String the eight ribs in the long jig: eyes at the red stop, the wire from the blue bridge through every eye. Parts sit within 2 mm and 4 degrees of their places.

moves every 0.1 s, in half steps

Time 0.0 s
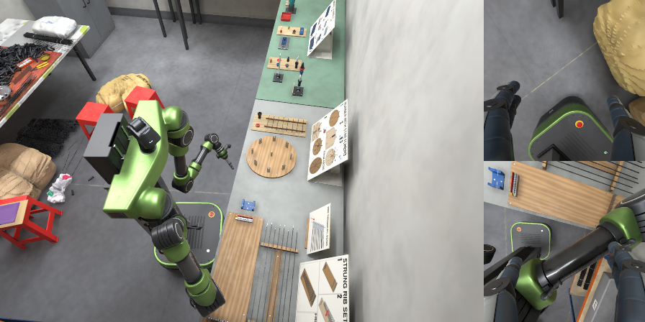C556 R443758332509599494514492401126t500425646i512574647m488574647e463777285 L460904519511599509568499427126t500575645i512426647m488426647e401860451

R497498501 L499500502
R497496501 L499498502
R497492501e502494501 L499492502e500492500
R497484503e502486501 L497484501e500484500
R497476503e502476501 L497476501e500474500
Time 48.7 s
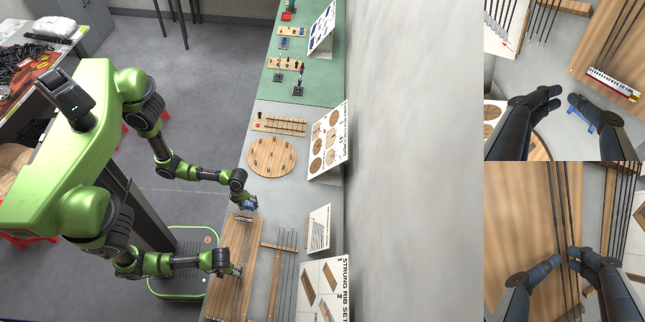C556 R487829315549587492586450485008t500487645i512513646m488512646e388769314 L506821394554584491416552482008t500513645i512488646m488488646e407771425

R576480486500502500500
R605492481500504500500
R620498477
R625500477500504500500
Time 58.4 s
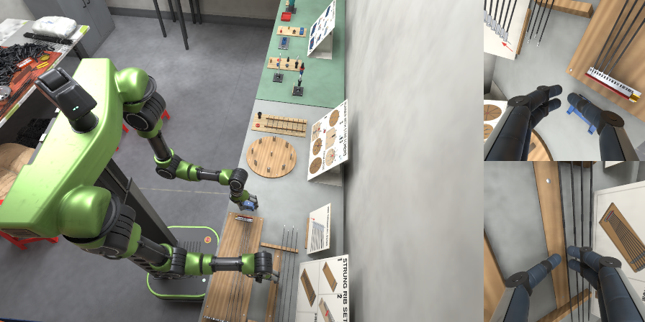C556 R527830310549587490585450483008t500487646i512512647m488512647e428769314 L506821394554584491416552482008t500513645i512488646m488488646e407771425

hold
hold
hold
R509514497
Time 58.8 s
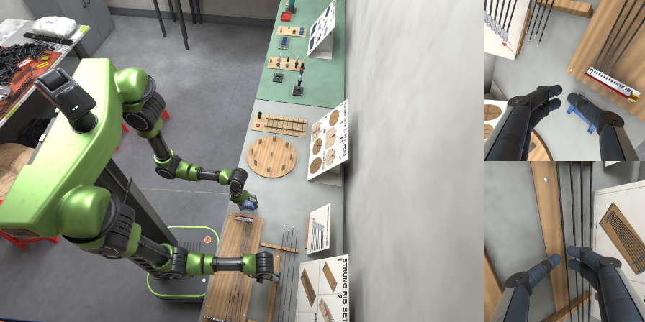C556 R528831310549587490585450483008t500487646i512512647m488512647e429769314 L506821394554584491416552482008t500513645i512488646m488488646e407771425

R518528495
R523536495
R518532495
R511520497
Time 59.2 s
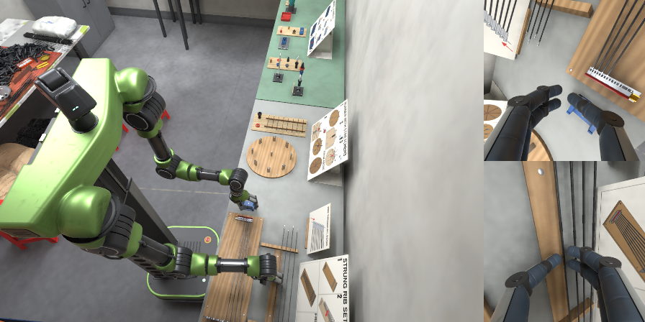C556 R532836309549587490585450483008t500487646i512512647m488512647e433768314 L506821394554584491416552482008t500513645i512488646m488488646e407771425

hold
hold
hold
Rt500505500i500496500m500495500
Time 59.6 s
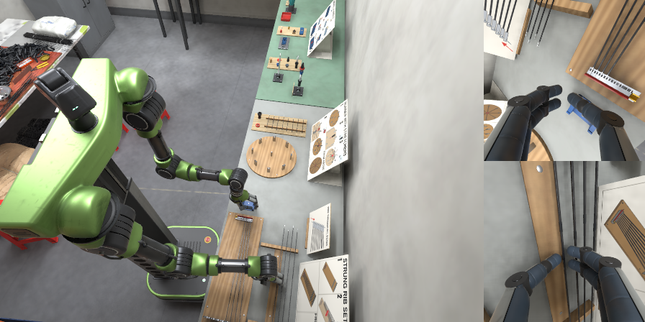C556 R532837309549587490585450483008t500487646i512512647m488512647e434767314 L506821394554584491416552482008t500513645i512488646m488488646e407771425

Rt500506500i500495500m500494500
Ri500495500
Ri500495500m500495500
Rt500503498i500498499m500497498
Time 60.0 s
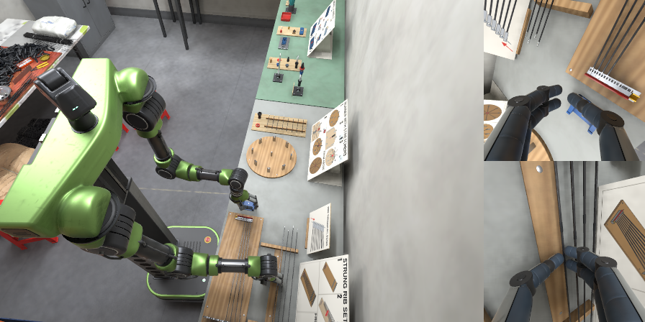C556 R532837309549586490585450483001t500490646i512508647m488508648e434767314 L506821394554584491416552482008t500513645i512488646m488488646e407771425

Rt500506497i500497498m500496497
Rm500496498
Rt500506498i500497499
Ri500496499
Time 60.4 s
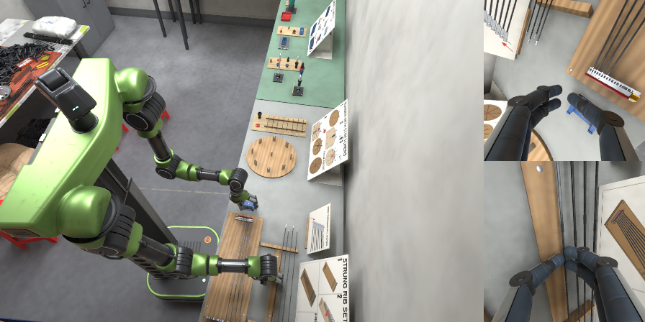C556 R532837309549587490585450483000t500492645i512509647m488508647e434767314 L506821394554584491416552482008t500513645i512488646m488488646e407771425

hold
hold
R497484501
R496468501
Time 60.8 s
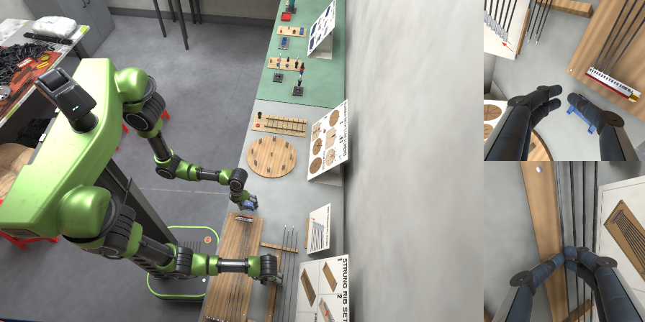C556 R532836309549586490585450483000t500492646i512509647m488508647e434767314 L506821394554584491416552482008t500513645i512488646m488488646e407771425

R482450503
R460444506500502500500
R427458511
R396476515
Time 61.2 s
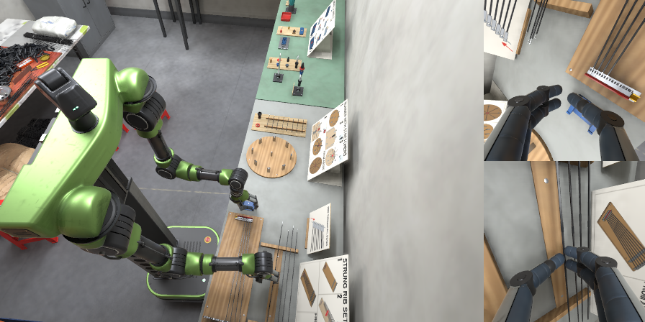C556 R525828310549587489585450482000t500492646i512509647m488508647e428769314 L506821394554584491416552482008t500513645i512488646m488488646e407771425

R377492518
R368496519
R368498519
R368498519
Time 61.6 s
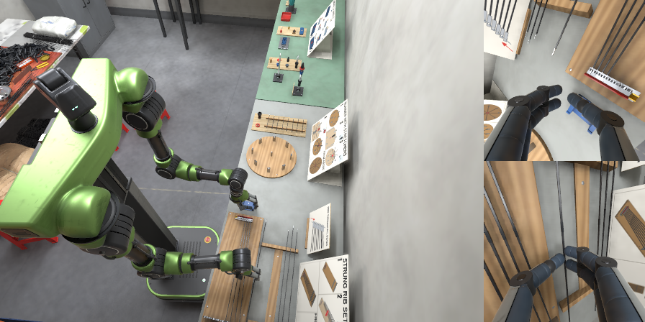C556 R504828314549586489585450482000t500492646i512509647m488508647e408771314 L506821394554584491416552482008t500513645i512488646m488488646e407771425

R371500518
R375500517502502501500
R390502515
R408504513
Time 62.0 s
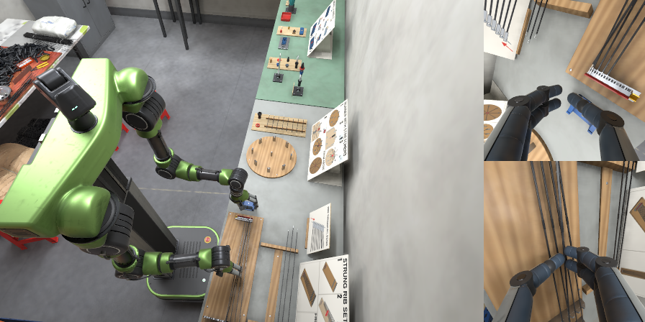C556 R484828316549587489585450481000t500492646i512508647m488508647e388769313 L506821394554584491416552482008t500513645i512488646m488488646e407771425

R436510509500500500500
R460514506
R480512502
hold
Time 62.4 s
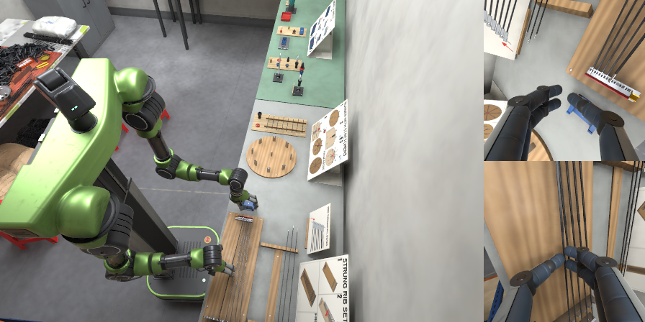C556 R478830317549587489585450481000t500492646i512508647m488508647e380767312 L506821394554584491416552482008t500513645i512488646m488488646e407771425

hold
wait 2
R503504503500498500500
R506510506
R508516509498496499500
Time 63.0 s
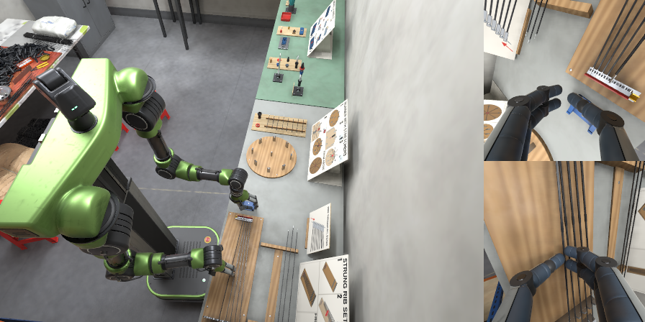C556 R478831318549587490585450482000t500492646i512508647m488508647e380768312 L506821394554584491416552482008t500513645i512488646m488488646e407771425

R505518506
R503516503
R499514502
hold
